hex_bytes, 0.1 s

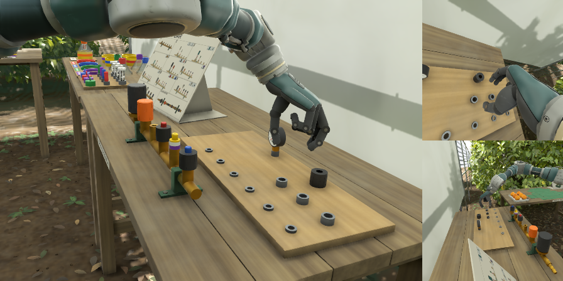R 176 248 699, -2 100 -1, 98 1 -18, 53, tips 15 13 124, 24 80 126, 6 81 126, -10 40 66, -22 39 60. Base. Camera 369, 1 34 94, 100 -4 0

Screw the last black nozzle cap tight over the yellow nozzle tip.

85B8E388A7F681D71A72B800800800800800800800800800800800800800800800800800800
